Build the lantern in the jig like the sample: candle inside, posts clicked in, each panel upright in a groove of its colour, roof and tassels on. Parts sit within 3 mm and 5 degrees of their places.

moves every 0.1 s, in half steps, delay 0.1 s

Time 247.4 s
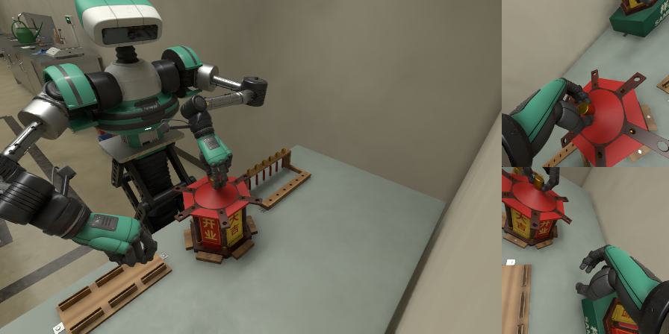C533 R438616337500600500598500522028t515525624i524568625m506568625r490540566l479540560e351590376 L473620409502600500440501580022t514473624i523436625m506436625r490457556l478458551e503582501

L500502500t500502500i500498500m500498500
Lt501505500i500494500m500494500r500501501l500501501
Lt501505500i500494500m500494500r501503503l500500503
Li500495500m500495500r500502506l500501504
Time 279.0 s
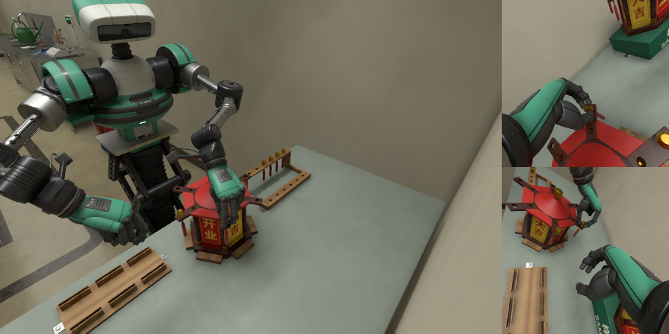C533 R429616349500600500597500522028t515525624i524568625m506568625r490540566l479540560e343589388 L482629379503599486447513583012t517466624i524438625m507439624r490457556l478458551e480583491

Lt500502500i500497500m500497500
Lt500503500i500497500m500497500
Lt499508500i500494500m500494500r500502504l500501503
Lt499510500
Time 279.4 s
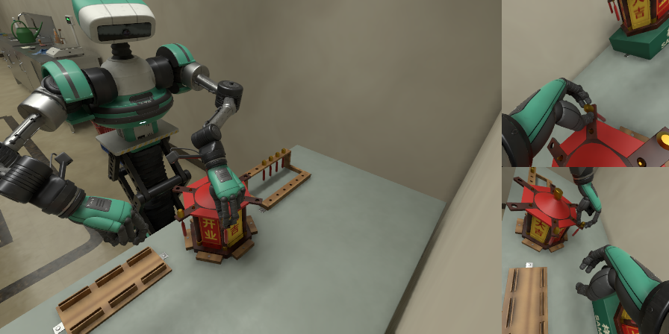C533 R429616349500600500597500522028t515525624i524568625m506568625r490540566l479540560e343589388 L482628379503599486447513583017t517468624i524435625m507436625r490457556l478458551e480583491

Lt498511501m500496501r500502507l501502506
L500502502t499509501r500500504l500501504
L500492502t499507501r500500504l500500503
L500472502t499506501r500500502l500500502
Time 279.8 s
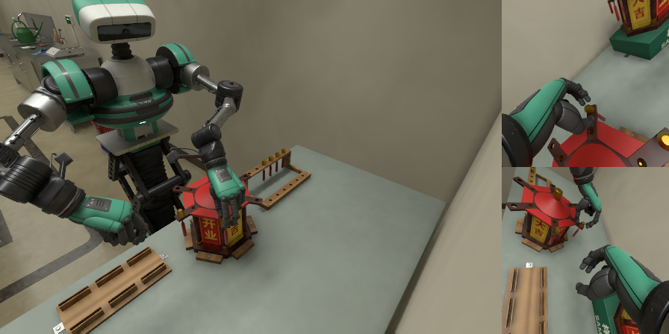C533 R429616349500600500597500522028t515525624i524568625m506568625r490540566l479540560e343589388 L482628379503599486447513583030t516476624i524430625m507431625r490459562l478460556e480583491

L501460504t499502501r500500502
L505462515t500497500r500500502
L510474537t500495500l501500501
L518482564502500500500r500501501e543492555
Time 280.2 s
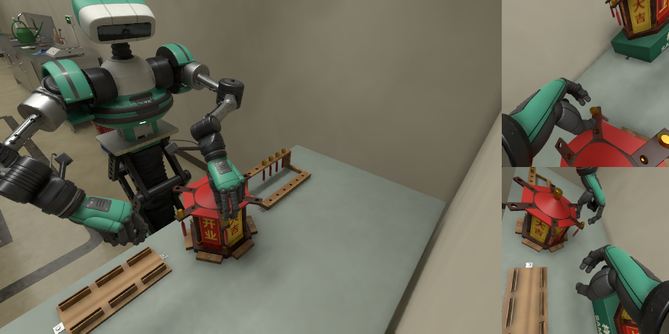C533 R429616349500600500597500522028t515525624i524568625m506568625r490540566l479540560e343589388 L483622380503599486447513583035t515480625i524430625m507431625r490459565l478460558e481581492

L527492588r500501501e552496578
L533500604504500501500l500501501e552502592
L534508611506500501500e546506601
L533512613506500501500e537506603
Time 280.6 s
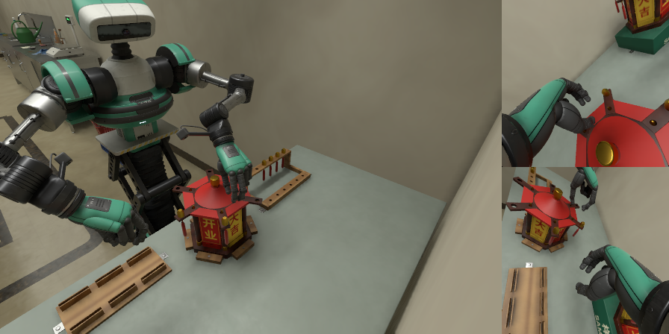C533 R430616349500600500597500522028t515525624i524568625m506568625r490540566l479540560e343589388 L488620397503599487446512583031t515476625i524430625m507431625r490460566l479460559e491580507

L533514613506500501500e529502605
L533516613506500501500e522498608
L532520610506500501500
L532522610507500504500
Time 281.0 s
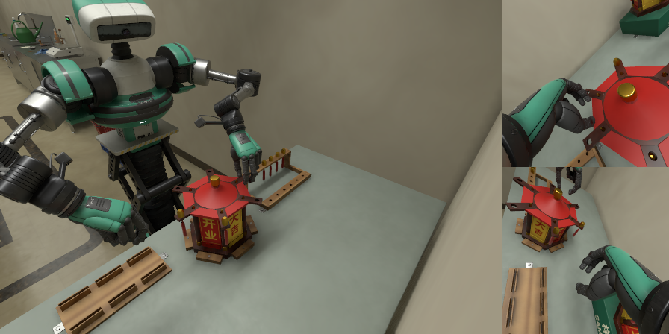C533 R430616349500600500597500522028t515525624i524568625m506568625r490540566l479540560e343589388 L495623420503599490446510584031t515476625i524430625m507431625r490460566l479461560e498581529

L534522611
L534524611506500501500
L532528610506500501500
L532528608506500501500
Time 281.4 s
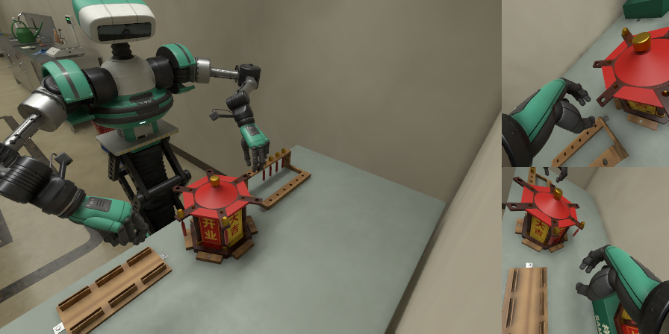C533 R430616349500600500597500522028t515525624i524568625m506568625r490540566l479540560e343589388 L501627443501600494446506584031t515476625i524430625m507431625r490460566l479461560e497581552

L532530608506500501500
L533534606506500501500
L530540601
L528542591504500501500
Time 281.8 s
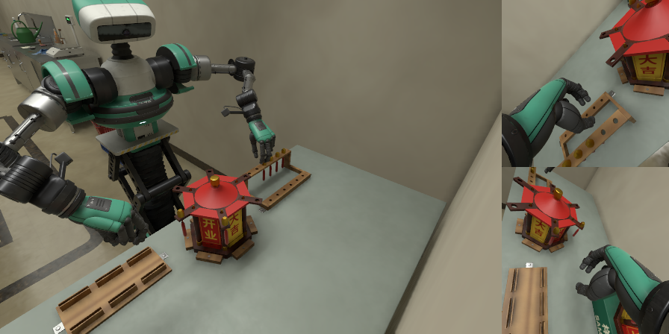C533 R430616349500600500597500522028t515525624i524568625m506568625r490540566l479540560e343589388 L508634466501600497446503584031t515476625i524430625m507431625r490460566l479461560e491578573

L520544571504500501500
L513546540
L505544515
L501536502
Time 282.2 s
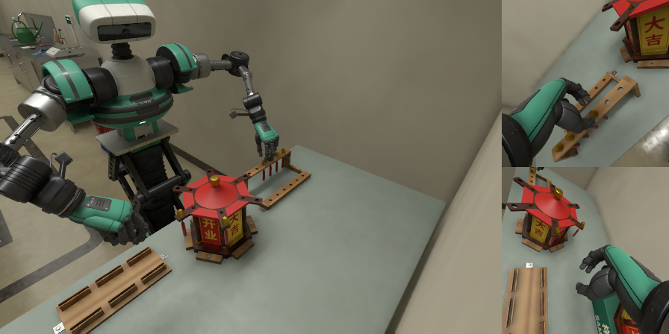C533 R429616350500600500597500522028t515525624i524568625m506568625r490540566l479540560e343589388 L513643480500600499446501584031t515476625i524430625m507431625r490460566l479461560e485575583

L500524500
hold
hold
hold
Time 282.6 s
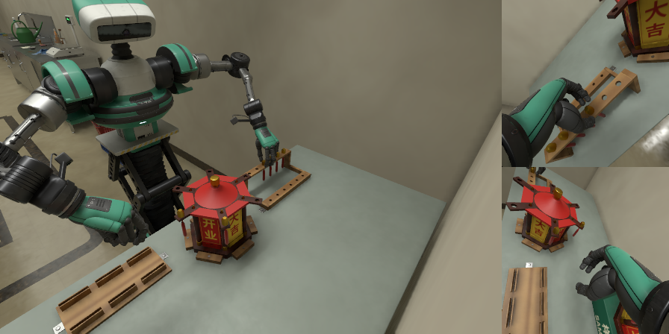C533 R430616349500600500597500522028t515525624i524568625m506568625r490540566l479540560e343589388 L513649481500600499446501584031t515476625i524430625m507431625r490460566l479461560e485576582

L498500501t500493500i500505500m500506500
L497500503t500488500i500511500m500512500
Lt500488500i500512500
L498500501t501495499i499502500m499502499
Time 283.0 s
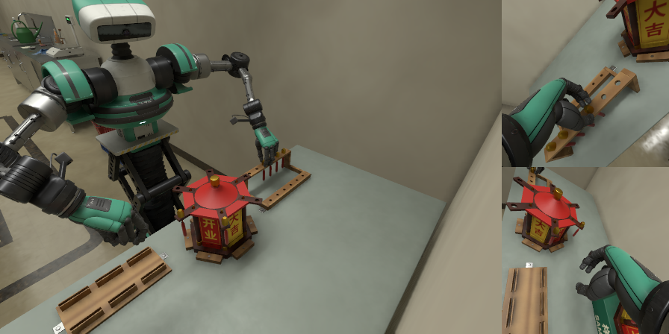C533 R430616349500600500597500522028t515525624i524568625m506568625r490540566l479540560e343589388 L512649481500600499446501584016t515469625i524437626m507438626r490460566l479461560e485576583

Lt501492497i499502499m499503498r500499498l500499498
Lt502486495i499504498m499505497r500500497l501500497
Lt501491497m500505498l501499497
Lt500492498i499506498r500500497l501499497
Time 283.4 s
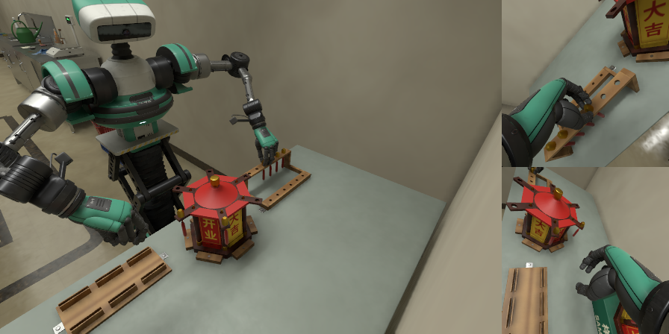C533 R430616350500600500597500522028t515525624i524568625m506568625r490540566l479540560e343589388 L512649481500600499446501584011t515465624i524438625m506440625r490460564l479461557e485576583

Lr500500497
Lr500500497l500500498
L500498500r500500497l500500498
L500490500
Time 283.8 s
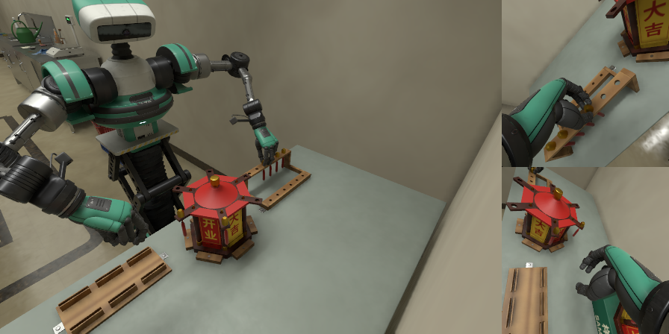C533 R430616349500600500597500522028t515525624i524568625m506568625r490540566l479540560e343589388 L512649481500600499446501584012t515466624i524438625m506440625r490460561l479460555e485576583

L500480500r500499497l500499498
L500470498
L500460498
L500450498r499499498l500499498
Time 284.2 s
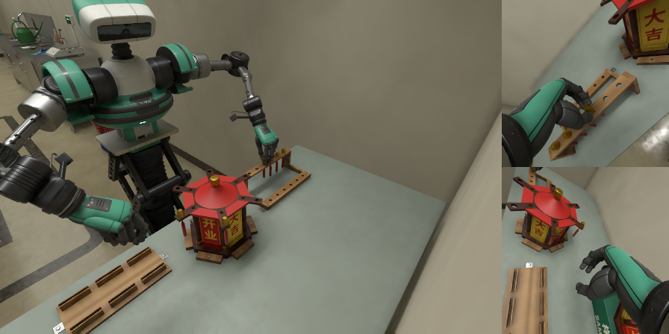C533 R430616349500600500597500522028t515525624i524568625m506568625r490540566l479540560e343589388 L512644481500600499446501584012t515466624i524438625m506440625r490459558l479459552e484575583

L499442498
L499438498
L499436498r500498499
L497436495
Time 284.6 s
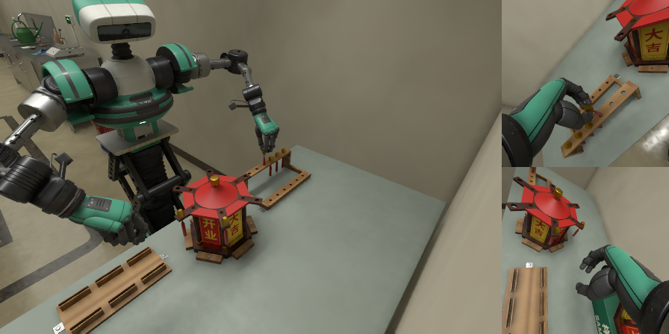C533 R430616349500600500597500522028t515525624i524568625m506568625r490540566l479540560e343589388 L512632481500600499446501584012t515466624i524438625m506440625r490458556l478458551e484573585

L492438492
L476440478
L461444464500502502500
L443448446e532498458
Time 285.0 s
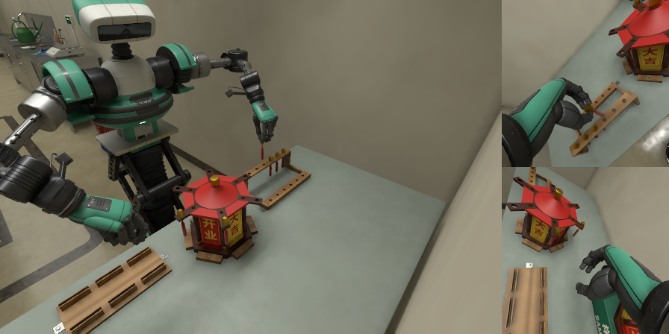C533 R430616350500600500597500522028t515525624i524568625m506568625r490540566l479540560e343589388 L509619478500600499446501584012t515466624i524438625m506440625r490457556l478458551e484571584

L430454432t500490497e539500437
L423460426498500500500e542504428
L419468424498500501500t500489496i499506498
L419476424498500501500t501488496m500505498
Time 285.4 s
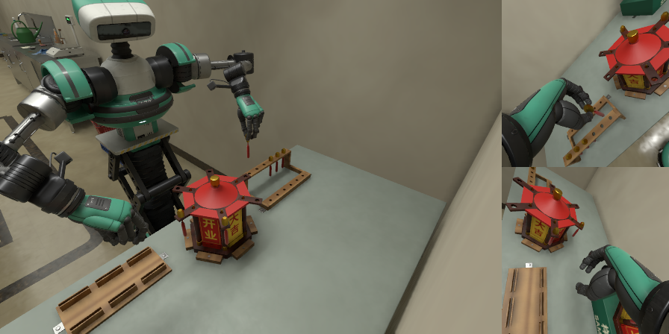C533 R430616349500600500597500522028t515525624i524568625m506568625r490540566l479540560e342589388 L494610464499600498446501584011t514466624i524439625m506440625r490457556l478458551e491572572

L418474421498500501500t501487496i499507498
L417478423498500501500e526498391
L417482423498500501500e516494387
L418486421498500501500t501488496m500506498e507494382
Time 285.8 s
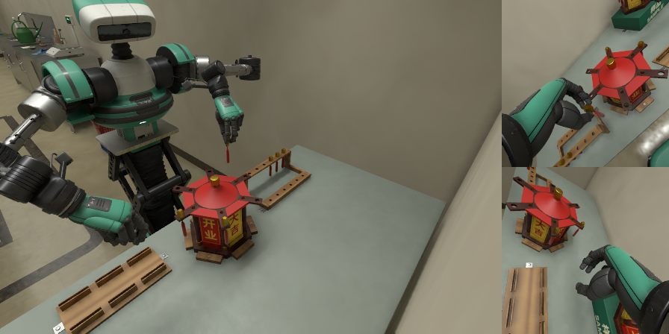C533 R430616349500600500597500522028t515525624i524568625m506568625r490540566l479540560e343589388 L477605448498600497446502584011t514465624i524439625m506440625r490457556l478458551e498573550

L416488421498502501500e498496385
L417490423498502501500e488496386
L417492423498500501500e479494388
L423498426e471494395
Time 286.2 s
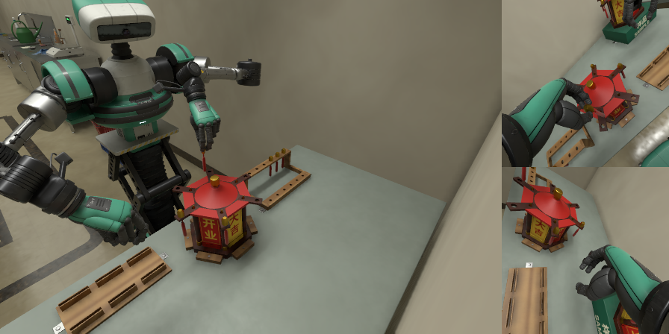C533 R430616349500600500597500522028t515525624i524568625m506568625r490540566l479540560e343589388 L460603431497600496447502585011t514465624i524439625m507440625r490457556l478458551e498572526

L429502434498500501500e468496410
L447506453
L470508472
L488506489498500500500
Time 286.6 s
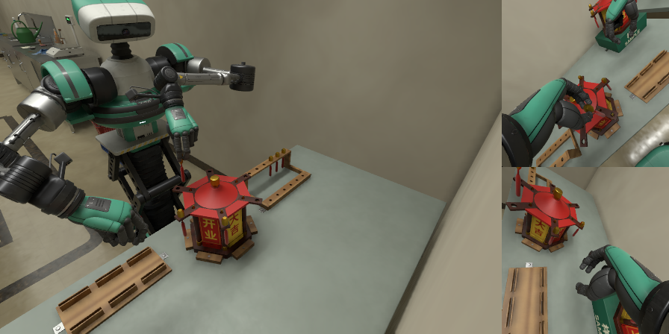C533 R429616349500600500597500522028t515525624i524568625m506568625r490540566l479540560e343589388 L447604419497600495447502584011t514465624i524439625m507440625r490457556l478458551e492571507

hold
hold
hold
L490506500
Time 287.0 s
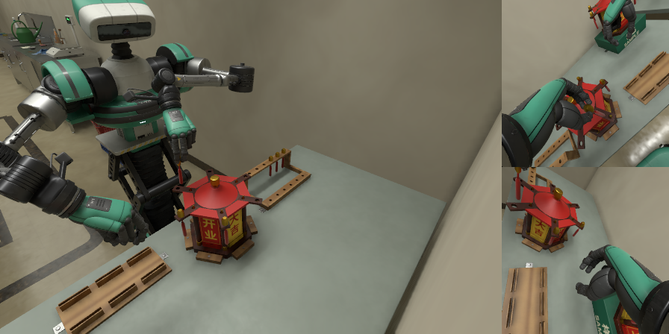C533 R430616350500600500597500522028t515525624i524568625m506568625r490540566l479540560e343589388 L446605418497600494447503584011t514465624i524439625m507440625r490457556l478458551e491571505

L480512499
L482516500
L490514500
L496512499
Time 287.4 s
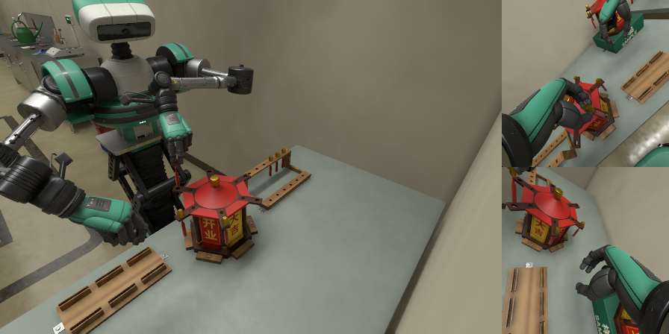C533 R429616349500600500597500522028t515525624i524568625m506568625r490540566l479540560e343589388 L443607418497600494447503584011t514465624i524439625m507440625r490457556l478458551e490572504

L498510500
L500510500
L500510500
L500508500t502488496
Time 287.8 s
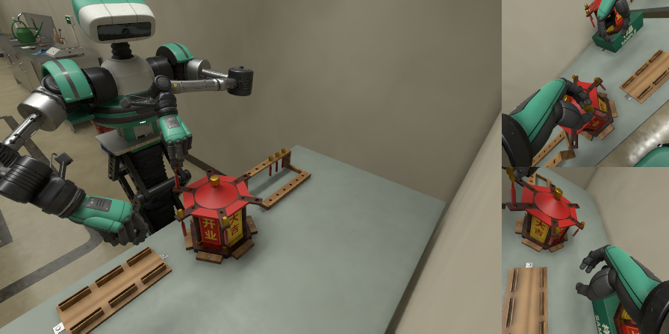C533 R430616349500600500597500522028t515525624i524568625m506568625r490540566l479540560e343589388 L443609418497600494447503585011t514465624i524439625m507440625r490457556l478458551e490573503

hold
hold
hold
L498510500
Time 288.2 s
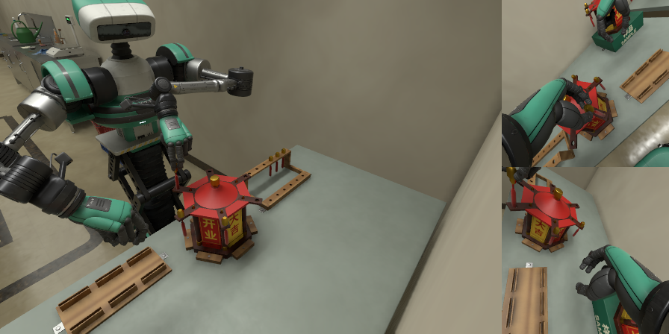C533 R430616349500600500597500522028t515525624i524568625m506568625r490540566l479540560e343589388 L443610418497600494447503585011t515465624i524439625m507440625r490457556l478458551e490574503

L498524500500500498500
L496538499502500499500
L497546497503500497500
L497552497e495514495
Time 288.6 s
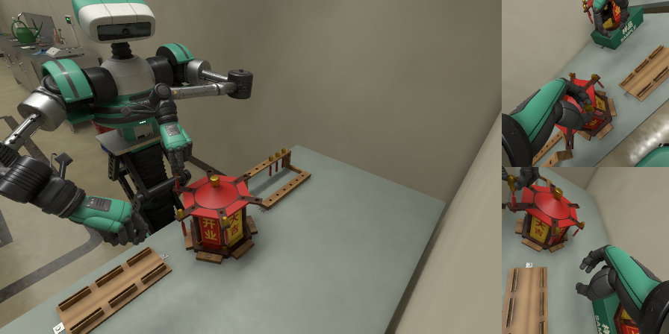C533 R429616349500600500597500522028t515525624i524568625m506568625r490540566l479540560e343589388 L442616417498600495447503585011t515465624i524439625m507440625r490457556l478458551e489576503

L498552500501500496500
L500544500
L498534500
L500524500
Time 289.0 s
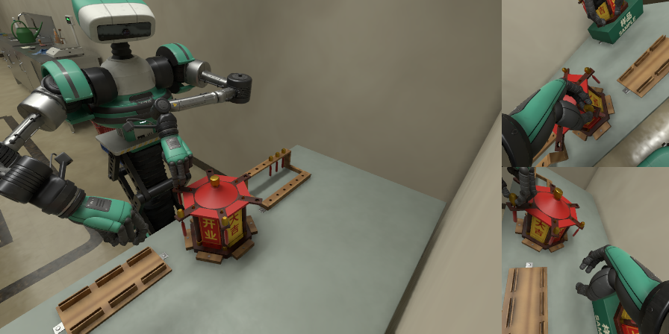C533 R429616349500600500597500522028t515525624i524568625m506568625r490540566l479540560e343589388 L442626417500600496447503585011t515465624i524439625m507440625r490457556l478458551e488579502

L500514500
L500506500
hold
hold
hold
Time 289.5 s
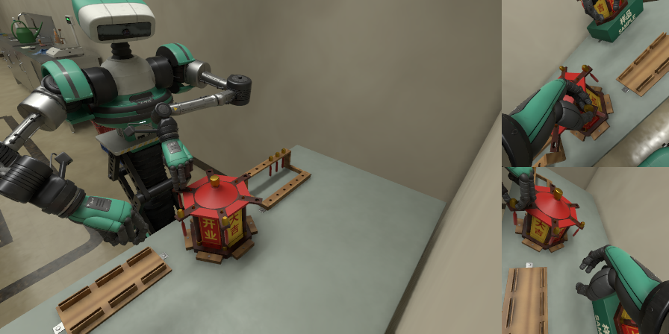C533 R429616350500600500597500522028t515525624i524568625m506568625r490540566l479540560e343589388 L442629417500600496447503585011t515465624i524439625m507440625r490457556l478458551e488581502

Lt501494499i499504499m500503499
Lt500499500i500501500m500501500
Lt500501500i500499500m500499500
Lt500502500i500498500m500498500
Lt500502500i500498500m500498500
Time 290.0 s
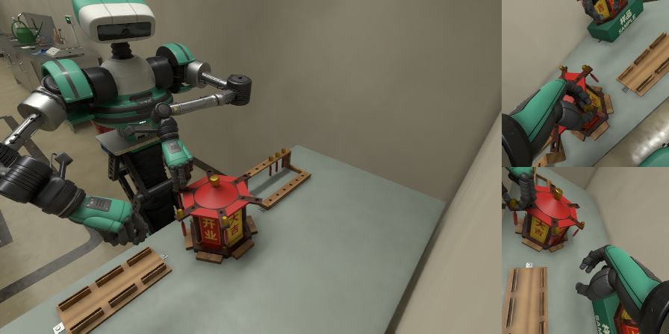C533 R430616349500600500597500522028t515525624i524568625m506568625r490540566l479540560e343589388 L442629417500600496447503585013t515466624i524437626m507439626r490457556l478458551e488581502

Lt500503500i500498500m500497500
Lt500510500i500493499m500492499r500501502l500501501
Lt500512501i500494500m500493500r500502506l501502505
Li500496500r500502504l500502504
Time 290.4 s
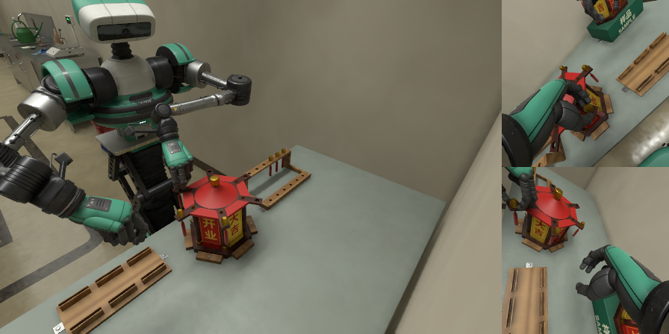C533 R429616349500600500597500522028t515525624i524568625m506568625r490540566l479540560e343589388 L442629417500600496447503585023t515471624i524432625m507433625r490457557l478459551e488581502

Lt500503500r500503504l501501506
L500490500m500498501r500502504l500501504
L500474500l501501504
L503464503l500500502
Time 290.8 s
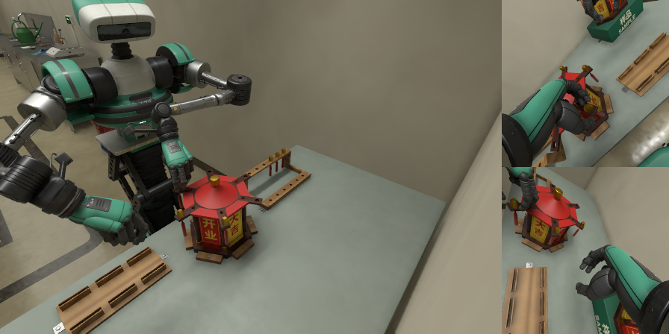C533 R429616349500600500597500522028t515525624i524568625m506568625r490540566l479540560e343589388 L442628417500600496447503585032t515477624i524430625m507430626r490461563l478461558e488581502

L510470511t500499500r500500502
L525484524502500500500m500500499
L546492542r500499501e527490552
L564498558r500499501e535492578
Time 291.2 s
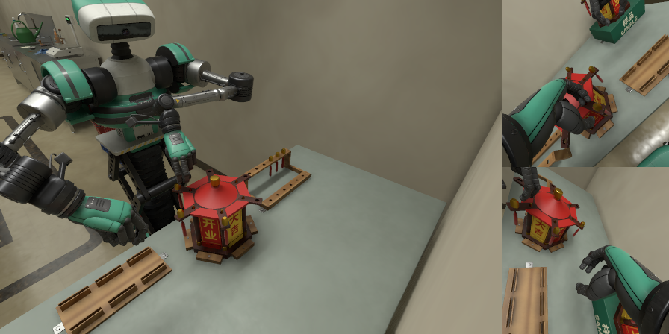C533 R429616349500600500597500522028t515525624i524568625m506568625r490540566l479540560e343589388 L445623420500600497447503585031t515476624i524430625m507430625r490461565l478461559e490579505

L578504572e536496601
L584508579e530498616
L586510582502500499500e523498622
L584514579e511494620
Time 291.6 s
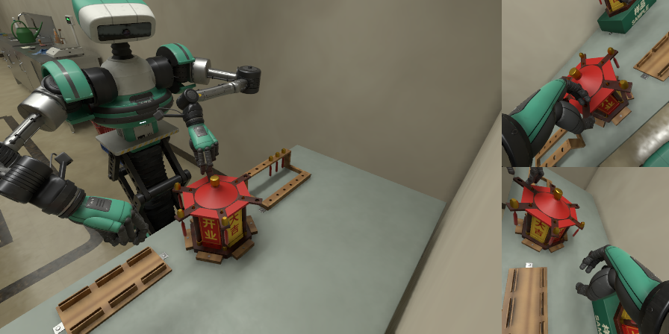C533 R430616349500600500597500522028t515525624i524568625m506568625r490540566l479540560e343589388 L462624435500600497447503585031t515476624i524430625m507430625r490460566l478461559e497578525

L583514577e501492619
L585516577502498500500e491492619
L584516579e481492617
L584516579502500500500e473488609
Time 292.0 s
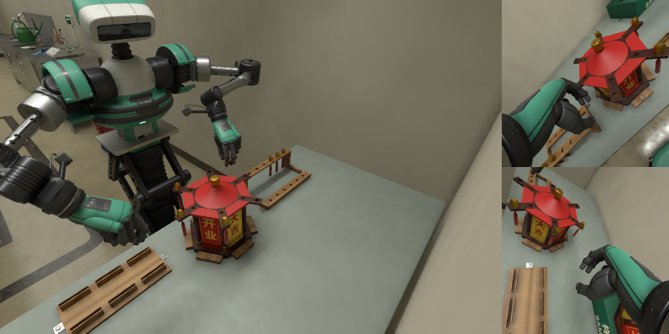C533 R429616349500600500597500522028t515525624i524568625m506568625r490540566l479540560e343589388 L479627451500600498446502584031t515476624i524430625m507430625r490460566l478461559e498577550

L584520579
L585520577502500500500
L585522577
L585524575
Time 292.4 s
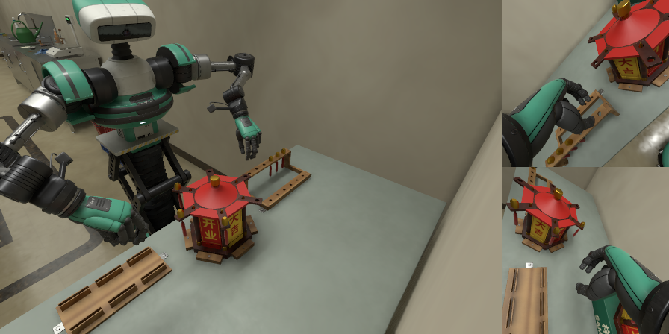C533 R430616350500600500597500522028t515525624i524568625m506568625r490540566l479540560e343589388 L497631468500600499447501585031t515476624i524430625m507430625r490460566l478461559e491574572

L583528575
L579532574502500500500
L572536568
L558540553
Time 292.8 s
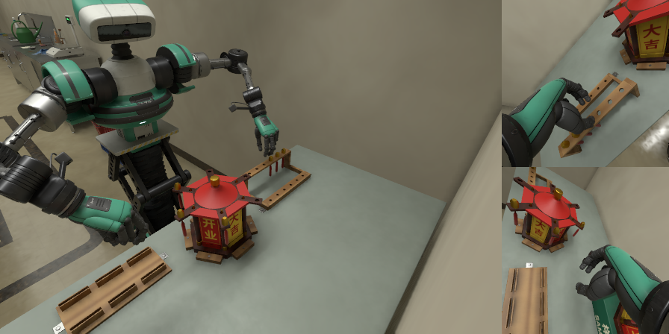C533 R429616350500600500597500522028t515525624i524568625m506568625r490540566l479540560e343589388 L514637483500600500447500585031t515476624i524430625m507430625r490460566l478461559e483572585

L534544531
L514542511
L503536503
L498524500
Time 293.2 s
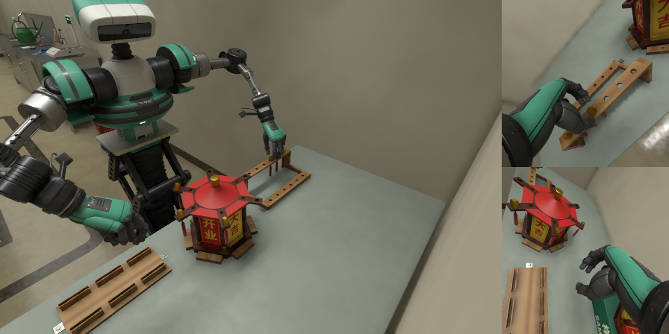C533 R430616350500600500597500522028t515525624i524568625m506568625r490540566l479540560e343589388 L520646489499600500447500585031t515476624i524430625m507430625r490460566l478461559e482572587

L498512500
hold
hold
L500498502t500499500i499502500m500501500
Lt500493500i499508500m500507500
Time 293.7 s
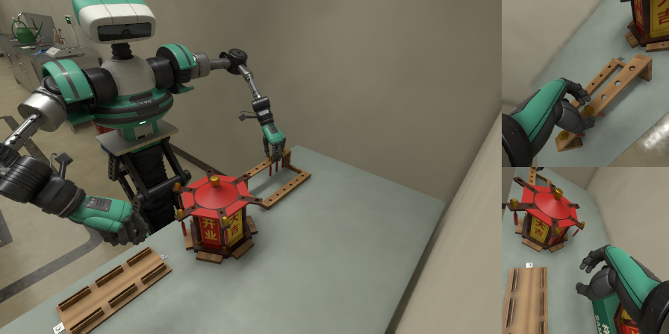C533 R430616350500600500597500522028t515525624i524568625m506568625r490540566l479540560e343589388 L520648489500600500447500585031t515476624i524430625m507430625r490460566l478461559e482573586

L500500502t500489500i500512500m500511500
Lt500489500i500511500m500511500
Lt501498500i500502500m500501500
Lt501494498i499503498m499501499r500500498l501500499
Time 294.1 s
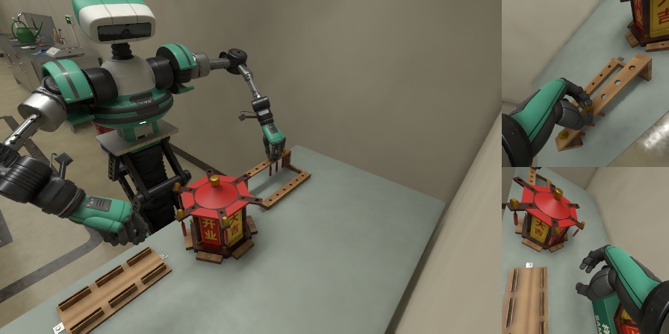C533 R429616349500600500597500522028t515525624i524568625m506568625r490540566l479540560e343589388 L520648489500600500447500585013t514468625i524440626m507440625r490460566l478461559e482573586

Lt502489496i499505497m499502498r500500497l501500497
hold
Lt501490497i499508498m500505498r500500497
Lr500500497l501500498
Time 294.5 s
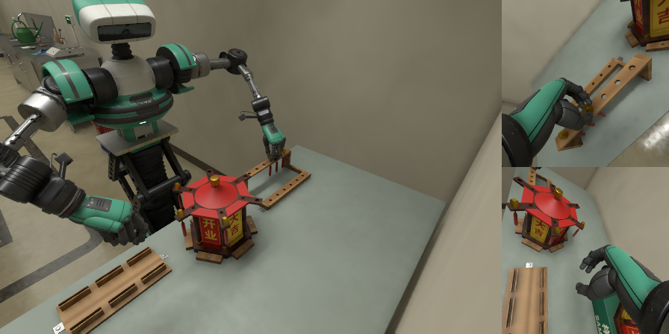C533 R430616349500600500597500522028t515525624i524568625m506568625r490540566l479540560e343589388 L520649489500600500447500585011t515466623i524439625m506439624r490460563l479461557e482573587

L500496500i498508498l501500498
L500490500t502490497r500500497l500500498
L500480500t502493498i498506498m500502499l500500498
L498470500r500499497l500500498
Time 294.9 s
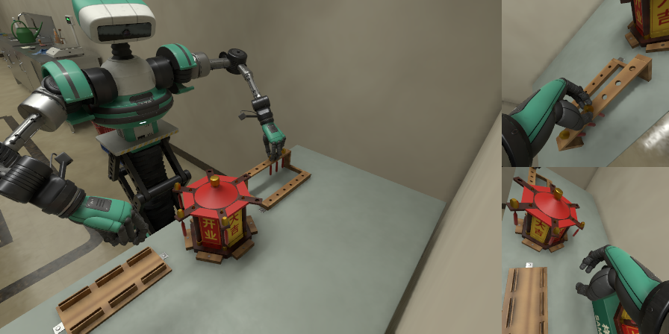C533 R430616349500600500597500522028t515525624i524568625m506568625r490540566l479540560e343589388 L520647489500600500447500585011t515466624i524439625m506440624r490460560l479461554e482573587

L498460500l500499498
L500450498t501492498
L500442500
L500438500r499499499l500499499
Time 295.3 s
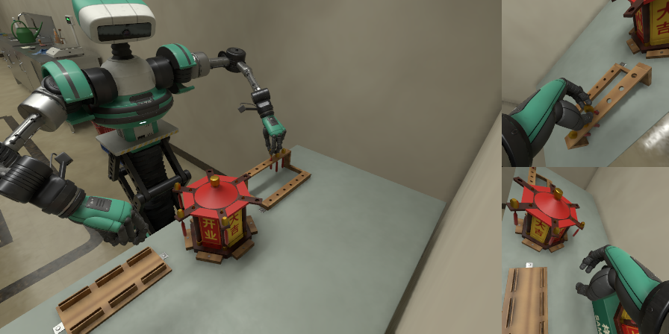C533 R429616349500600500597500522028t515525624i524568625m506568625r490540566l479540560e343589388 L520638489500600500446500584012t515466624i524439625m506440624r491459557l479460552e481571588

L499438498
L499442496
L500450492r500499499l500499499
L498458475
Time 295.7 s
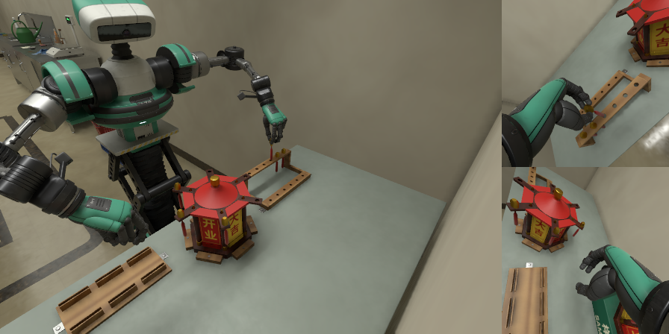C533 R429616350500600500597500522028t515525624i524568625m506568625r490540566l479540560e343589388 L520626489500600500446500584012t514466624i524439625m506440624r490459557l478459551e480570589

L493464453
L488464427
L487466409e551504430
L483468397e553500416
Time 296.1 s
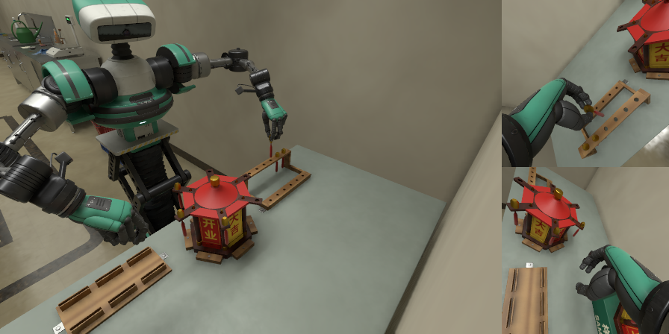C533 R429616350500600500597500522028t515525624i524568625m506568625r490540566l479540560e343589388 L518618477500600500447500584012t514466624i524439625m506440624r490458556l478458551e485571583

L483470395e549496407
L483476395e541500403
L483478395498500500500e534498405
L481480395
